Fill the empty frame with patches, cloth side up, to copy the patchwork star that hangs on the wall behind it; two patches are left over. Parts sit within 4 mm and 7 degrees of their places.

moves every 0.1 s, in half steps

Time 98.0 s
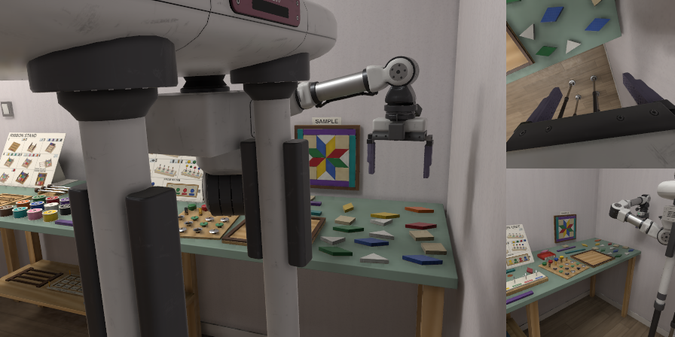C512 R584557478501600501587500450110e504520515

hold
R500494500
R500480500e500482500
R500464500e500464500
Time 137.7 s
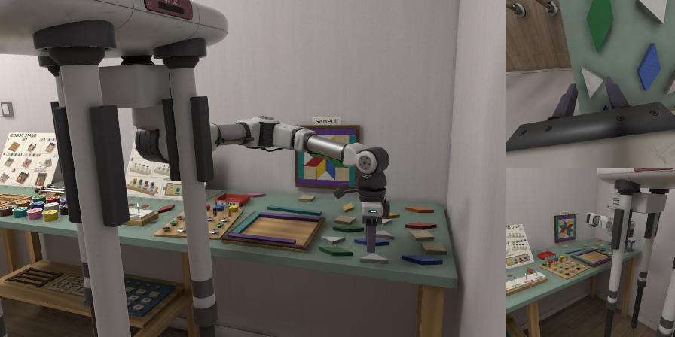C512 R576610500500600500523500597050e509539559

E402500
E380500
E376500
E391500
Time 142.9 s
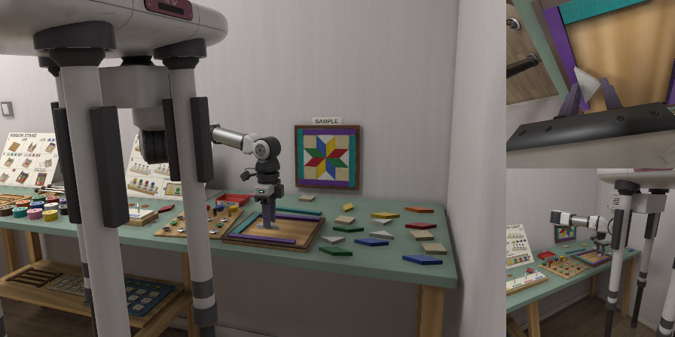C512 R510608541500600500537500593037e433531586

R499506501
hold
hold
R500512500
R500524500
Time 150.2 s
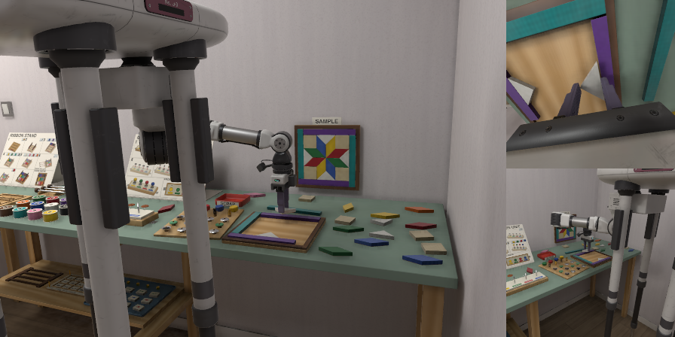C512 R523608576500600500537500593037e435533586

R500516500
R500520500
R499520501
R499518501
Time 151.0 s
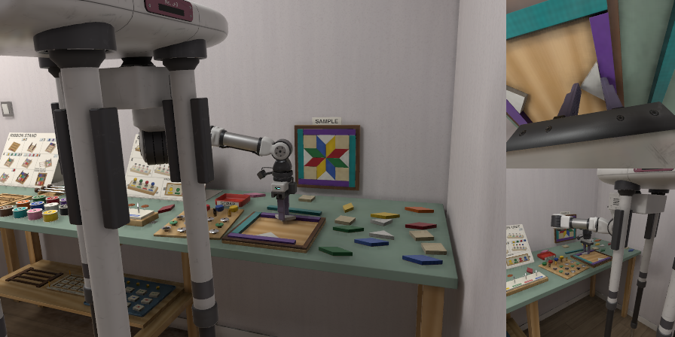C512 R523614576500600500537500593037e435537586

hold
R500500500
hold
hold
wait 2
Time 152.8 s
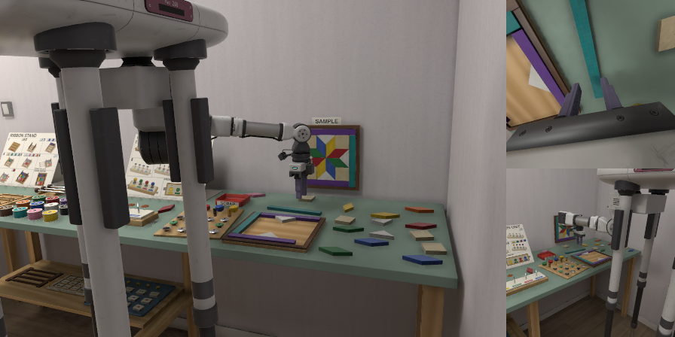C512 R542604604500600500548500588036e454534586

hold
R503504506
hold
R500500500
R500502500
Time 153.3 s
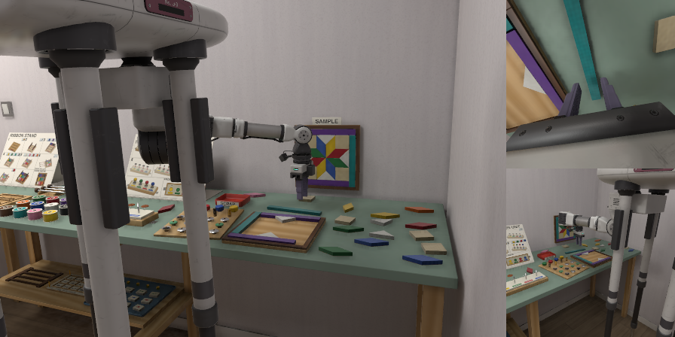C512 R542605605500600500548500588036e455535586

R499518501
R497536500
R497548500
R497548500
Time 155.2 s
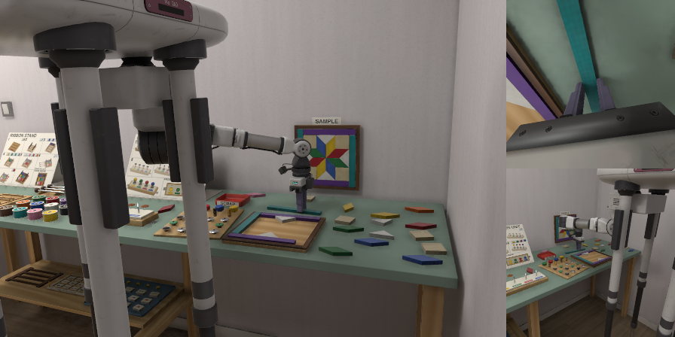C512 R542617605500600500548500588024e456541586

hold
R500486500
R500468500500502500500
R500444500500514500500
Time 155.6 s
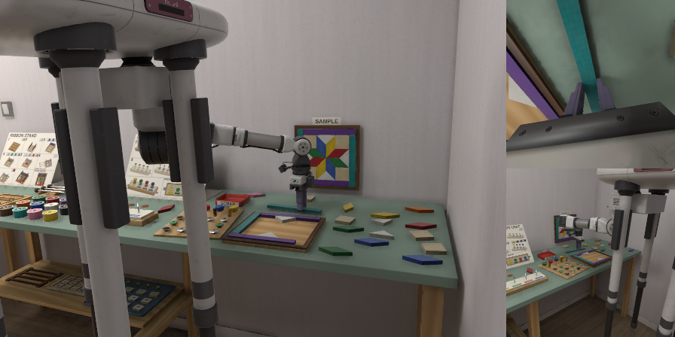C512 R542615605500600500548500588024e455539586

R499432496500528500500
R498434477500540500500
R496452452499546501500
R495470433500548500500
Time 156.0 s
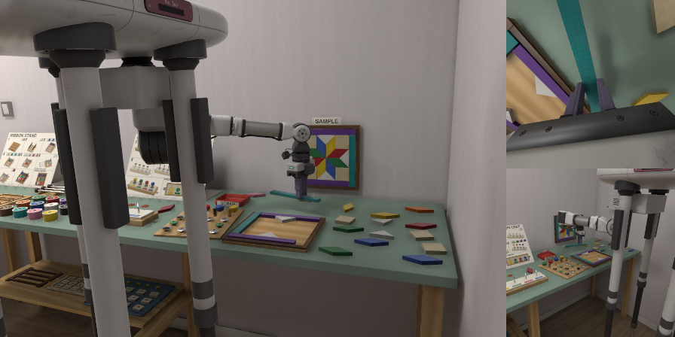C512 R541602600500600500569500573024e453533586

R493484425499548499500e483498502
R493492422499548499500
R493496422499548501500
R493500419499548501500
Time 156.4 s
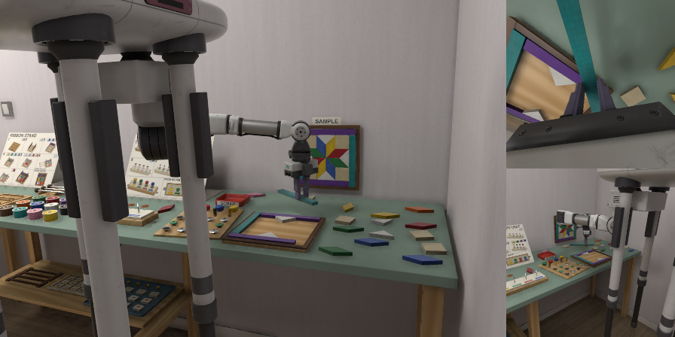C512 R540600585500600500589500545024e450532586

R494498421500548500500
R494498421499548499500
R493500422500548500500
R493500422500548500500
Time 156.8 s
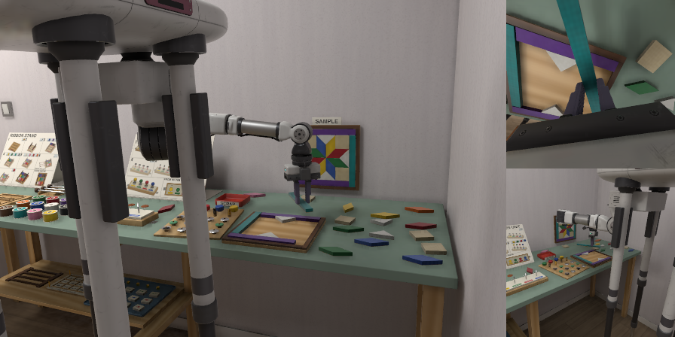C512 R539600568500600500599500512024e451531586

R494500421500548500500
R494500421499548501500
R493502422499548501500
R493504422500542500500
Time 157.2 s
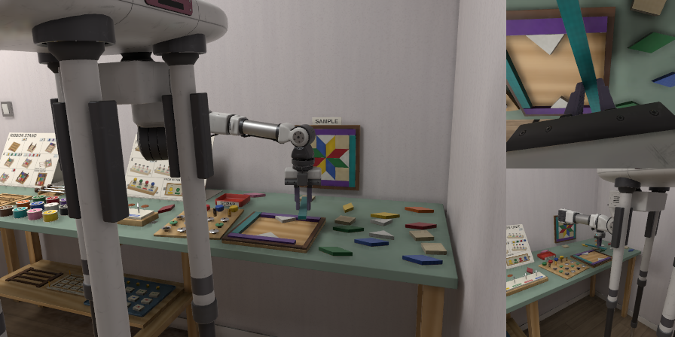C512 R537600552500600500598500478024e455530586

R492506428499534499500
R495512442499520499500
R496516460499508501500
R499510479
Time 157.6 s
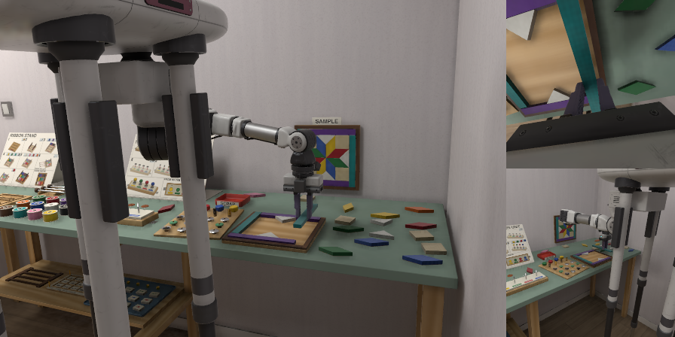C512 R536602541500600500593500463024e459531585

hold
R500500500
hold
R500504500
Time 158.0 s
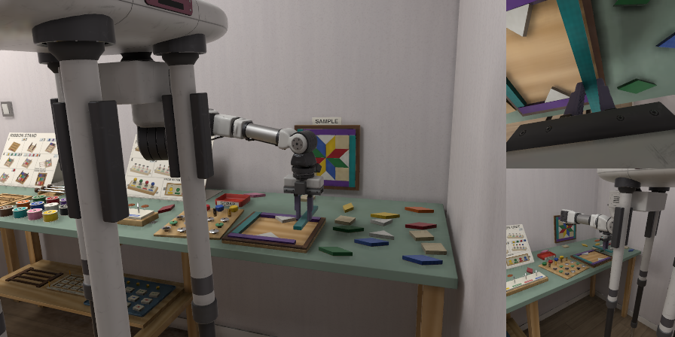C512 R536603539500600500593500462024e460532585

R501516499
R503532497
R503540497e503530500
R503540497e503528500
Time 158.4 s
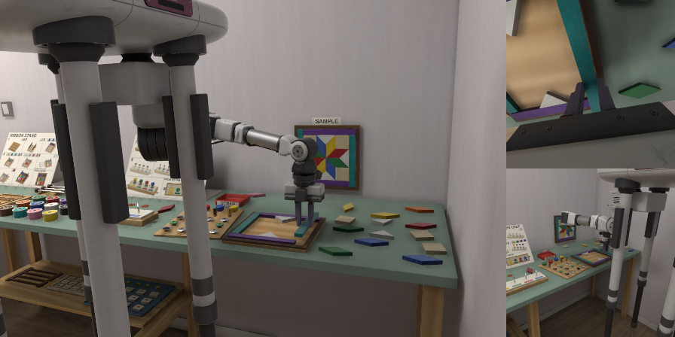C512 R537608538500600500593500462024e461535585

R501530499501498499500
R500518500
R499510501
R498508504
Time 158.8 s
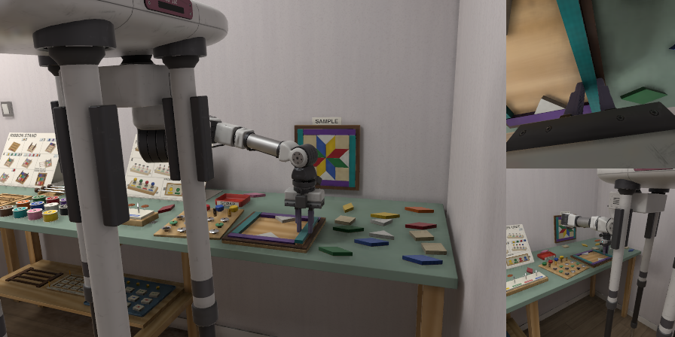C512 R537613538500600500593500463024e461538585

R500510500
R503514494500500500510
R503510494500500500506
hold
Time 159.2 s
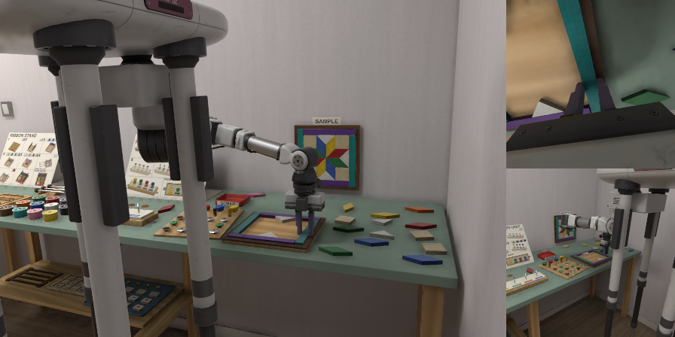C512 R537615538500600500593500463027e462539585

R500502497
hold
hold
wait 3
R500486500
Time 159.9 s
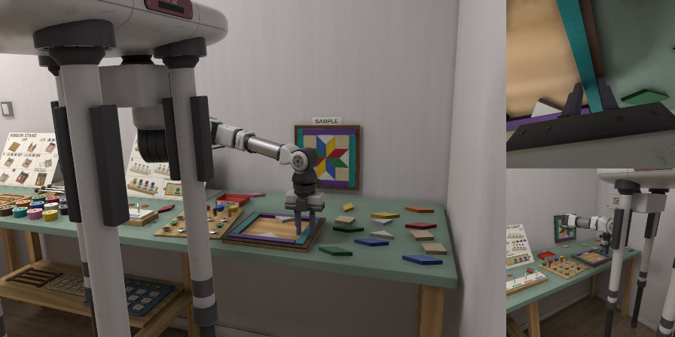C512 R537616538500600500593500463030e462539585

R503468500500498500521
R519448496500488500500
R541442489499480501500
R571456480499474501500
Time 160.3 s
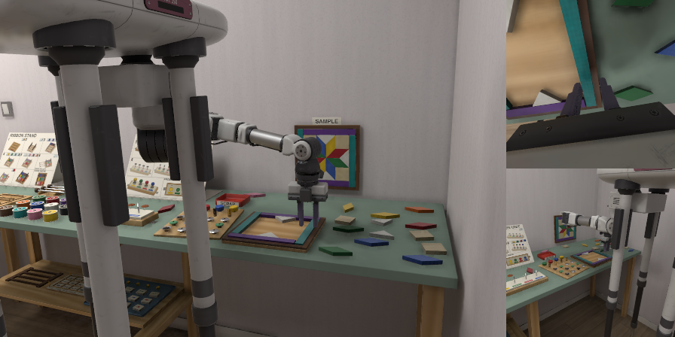C512 R541606537500600500595500470039e465535584

R594476472500474500500
R607492468501472501500
R610498468500472500500
R611500467494472500500
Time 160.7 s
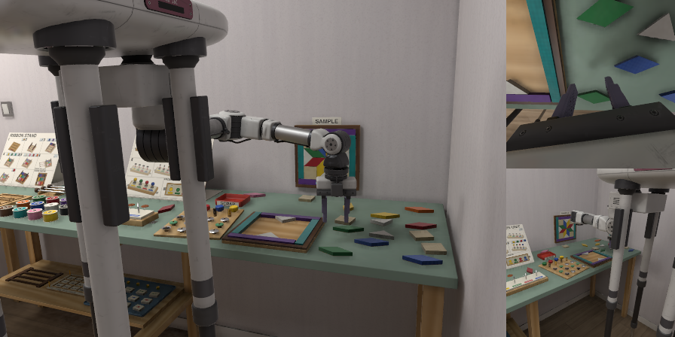C512 R562603531499600500599501489051e485534577

R610500465489472500500
R610502463477472499500
R610502460468472498500
R613500460462472495500
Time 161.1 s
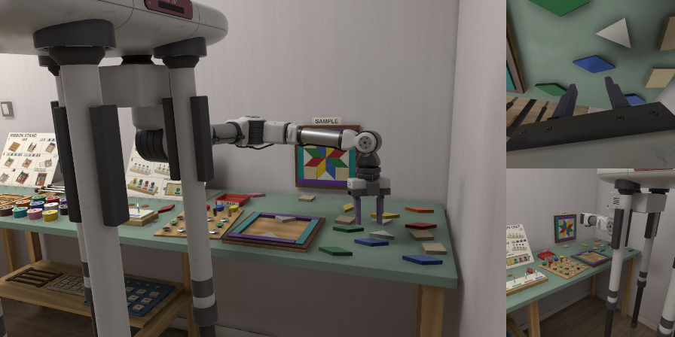C512 R584603523501599485600501509051e501540567

R613500460459472492500
R613502460461472490500
R613506463464472490500
R599512468472480491500
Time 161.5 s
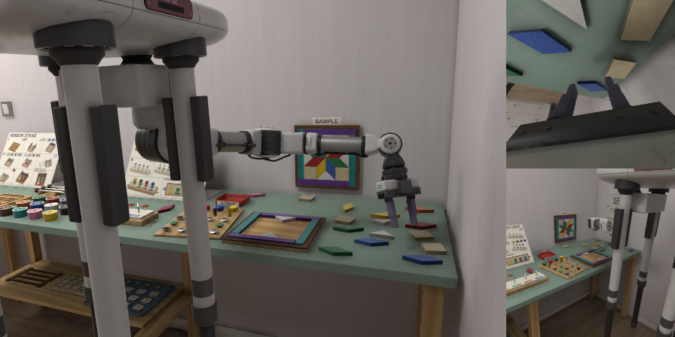C512 R607603515511591460596501528051e512547555

R581518476482486492500
R554524485492492494500
R531526493
R513520499
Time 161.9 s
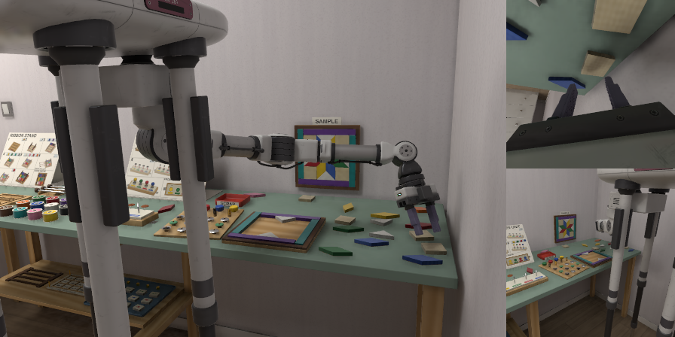C512 R620607511517587453594501534051e520551543

hold
hold
hold
R501506501500500500460
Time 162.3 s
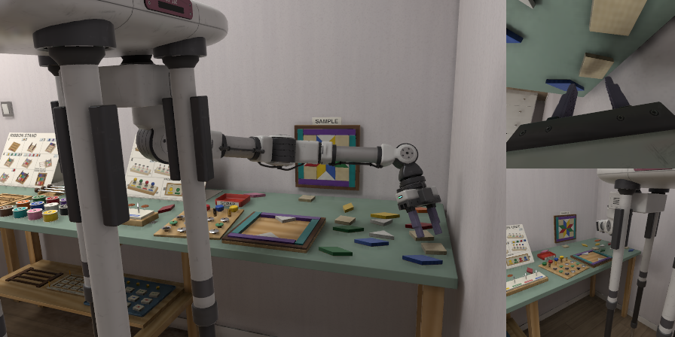C512 R620608511517587453594500534051e520551543

R503512500500500500460
R503518500500500500460
R503518500
R503520500
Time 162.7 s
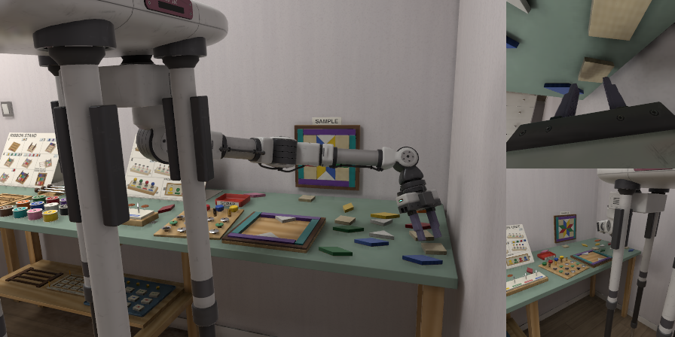C512 R621611511517587453594500534037e521552541

R504518499500500500463
R504518499
R503516500
R501514501
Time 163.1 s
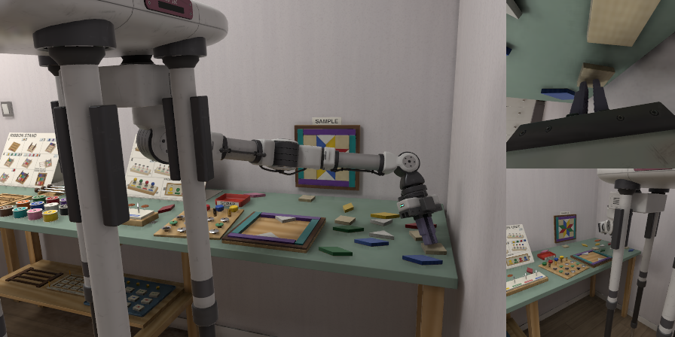C512 R621615511517587453594500534011e521554539

R501510501
hold
hold
R496506501
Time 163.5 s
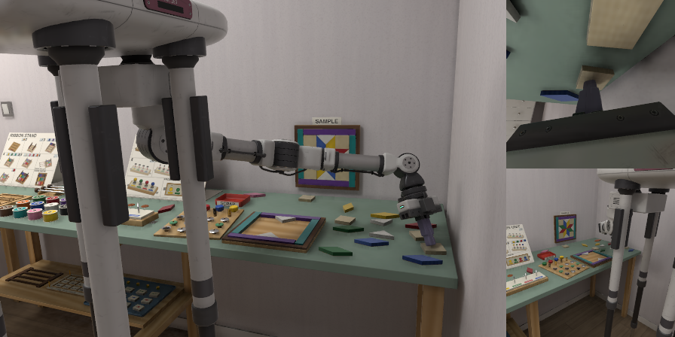C512 R621615511517587453594500534000e522554539

R490506504
R480506508
R473506512
R474506510
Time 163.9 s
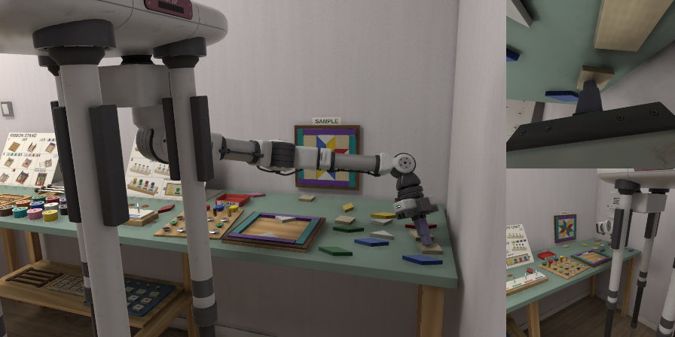C512 R619615513518587453594499535000e518555544

R481504506
R489496502
R494488503501502501540
R499484501506508503540
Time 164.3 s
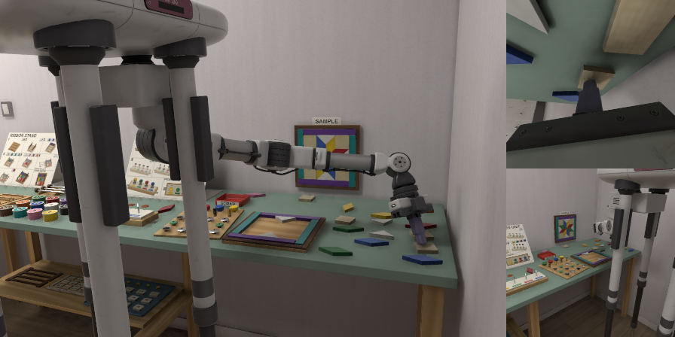C512 R616615514517587453594500534000e516555547

R499486501510512505540
R500490500515516505540
R500492503515516505540
R501492501517516503532
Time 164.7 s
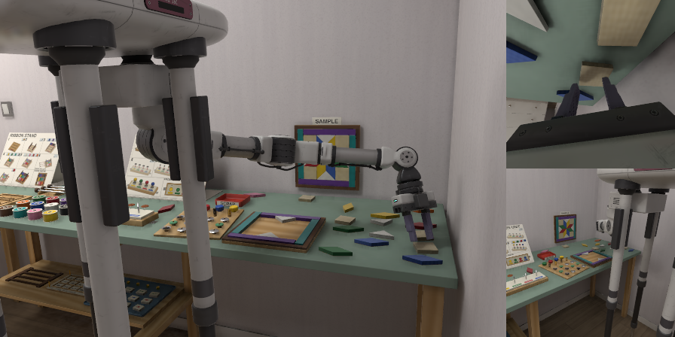C512 R616612514510591460597500525049e520551543

R503494500517516503500
R503496497517516503500
R504496499516516502500
R504496499516516502500
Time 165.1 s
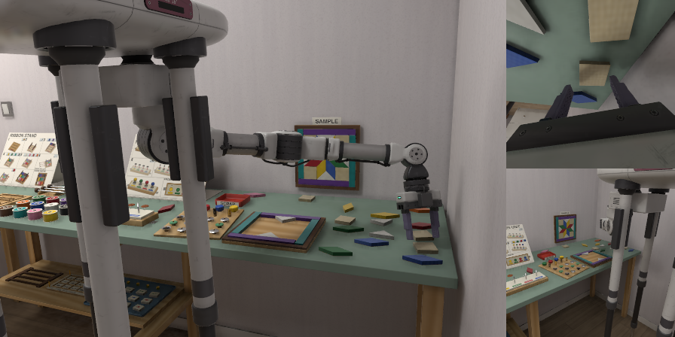C512 R617611514504595470599500513067e524547537

R506496500516516502500
R504498499517516501500
R504498499517516501500
R503500500517516501500
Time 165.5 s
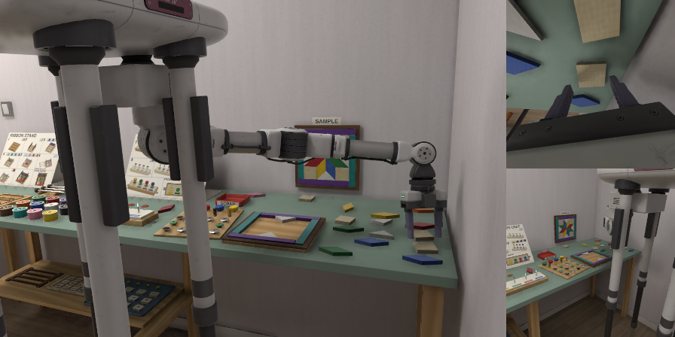C512 R618610513501598481600500502067e527544531

R506500500517516501500
R504500502516516499500
R504500502516516499500
R503500503517516498500
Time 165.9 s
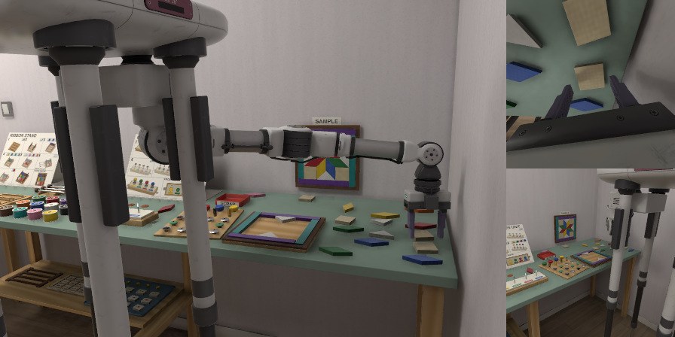C512 R618610514499600492600500491067e529543526

R503500500516514496500
R501500501510508499500
hold
hold
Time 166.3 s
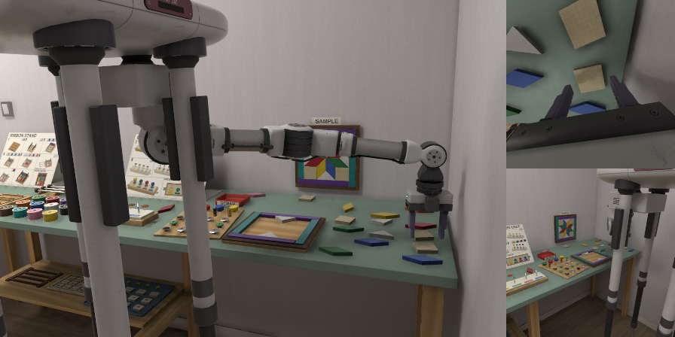C512 R619610514500600500599500484067e530542525

R499516499
R496532498
R496538498
R497528500
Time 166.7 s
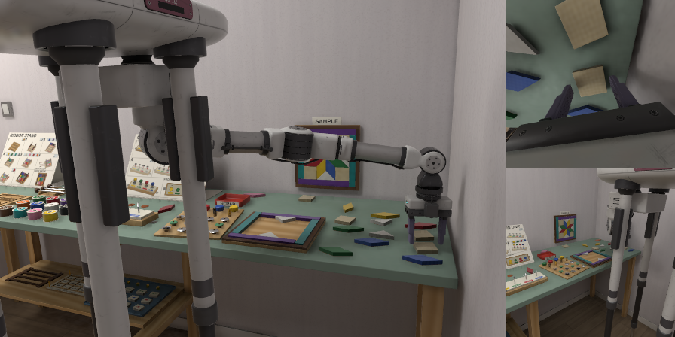C512 R618615514500600500599500484067e530544525

R500514500
hold
hold
R500500500500500500485
R500502500
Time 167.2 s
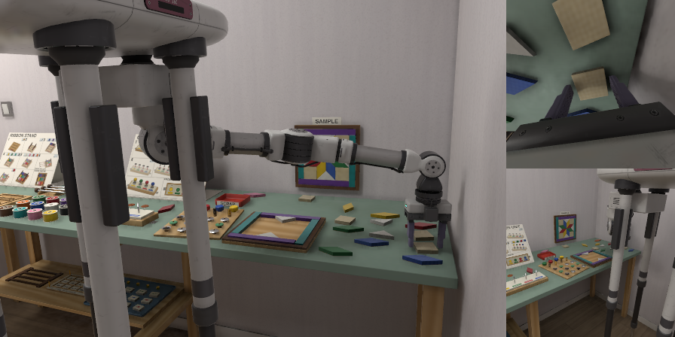C512 R618617514500600500599500484067e530545524

hold
hold
hold
hold
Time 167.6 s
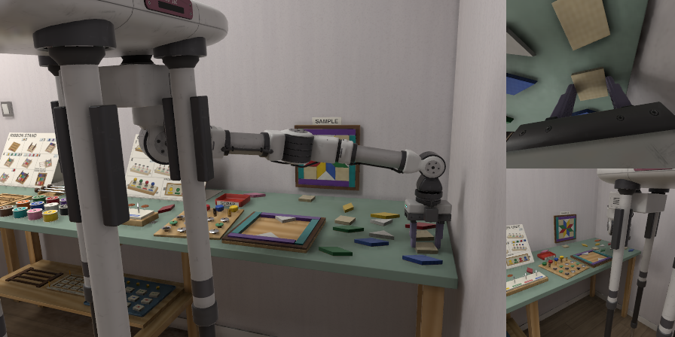C512 R618617514500600500599500484054e530545524

R500500500500500500495
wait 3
R500486500
R499468499500498500500
R490442504500488500500
R474428508500476500500
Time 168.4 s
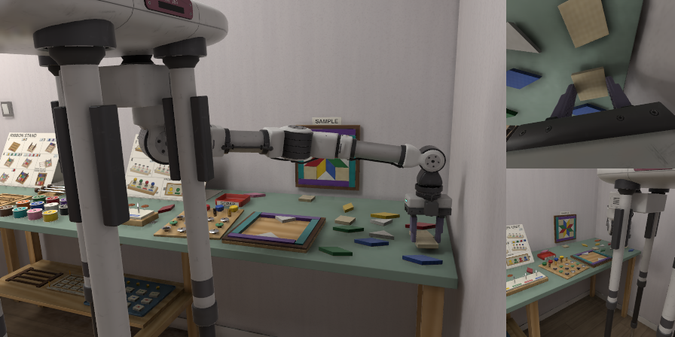C512 R618611514500600500599500487054e529542527

R443440518500470500500
R410464527500468500500
R391484533499466501500e419490625
R389494533499466501500
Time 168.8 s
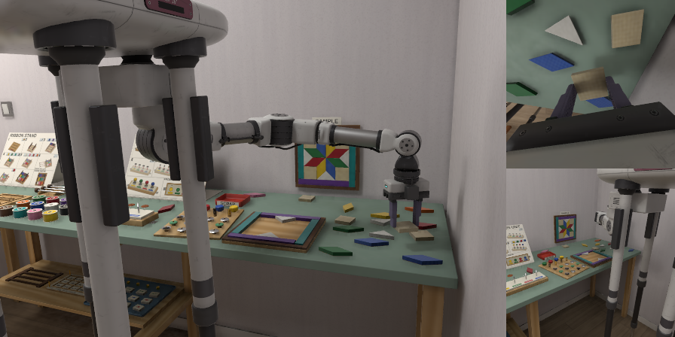C512 R602602519501600500600499510054e517536550

R390498532499466501500
R390500532499466501500
R391500533500466503500
R391500533500466503500
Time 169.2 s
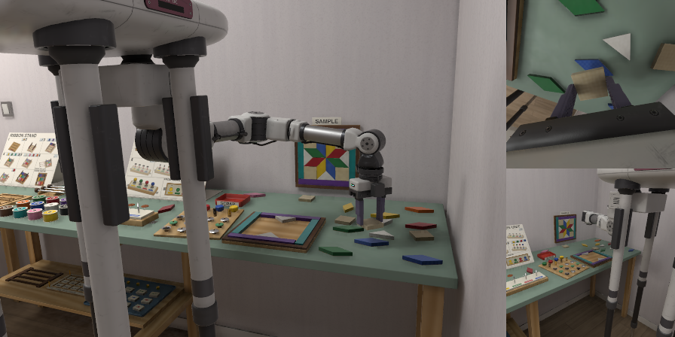C512 R582602524501600500595499530054e500535567

R390500532499466501500
R390500532499466501500
R391500533499466501500
R391500533500466503500
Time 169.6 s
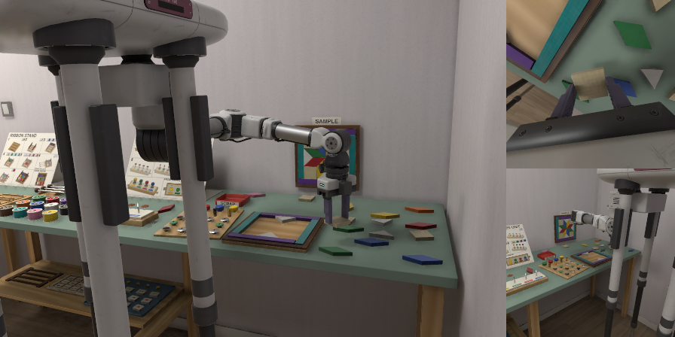C512 R557602532501600500584500555054e481533579

R391500533501466501500
R391500533500466500500
R391500533499466501500e387500523
R391500533499466501500
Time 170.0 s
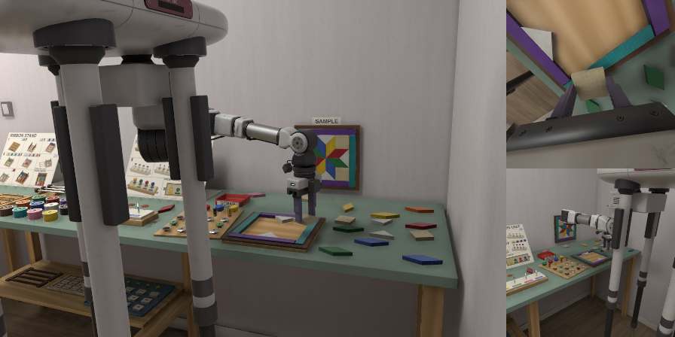C512 R534602538501600500568500573054e458532585

R393500532499466501500
R393500532500468500500
R393502532501468501500
R396506532501468501500
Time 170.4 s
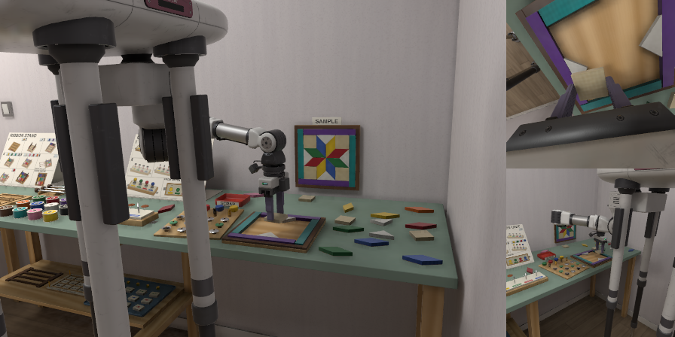C512 R512602545501600500549500587054e433530586

R409514528499476501500
R426520523499484501500
R453524514e443510483
R473526506e466516490
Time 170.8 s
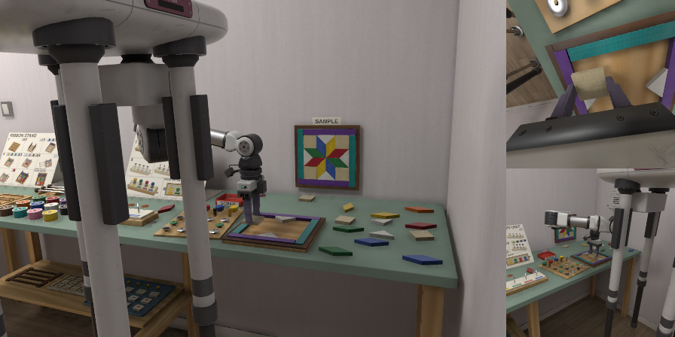C512 R496606550500600500537500593054e413530581

R489518502
hold
hold
hold
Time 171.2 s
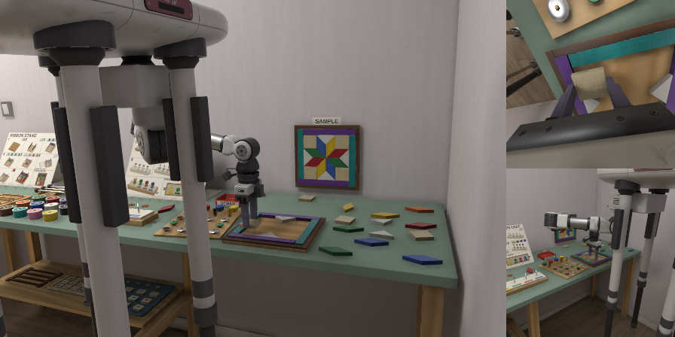C512 R495608550500600500538500593054e412532580

R499514501
R497526500
R499528499
R499520499
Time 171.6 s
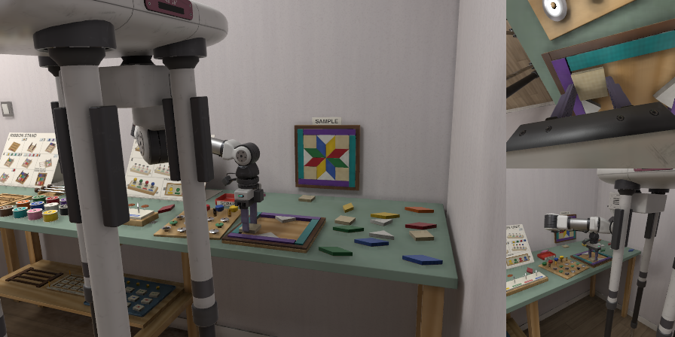C512 R494613550500600500538500593054e412534580

R497514497
R494510497501500499510
R496506498501500499505
hold
